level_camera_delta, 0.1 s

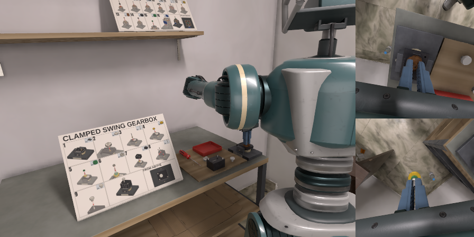R 526 397 988, 0 100 -1, -100 0 3, 5. L 323 461 998, 0 100 0, -85 0 -52, 10. Base. Camera 530, -2 30 95, 100 6 0

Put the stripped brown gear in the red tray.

R500500500500500500495 L500479500500500500490 B500500500
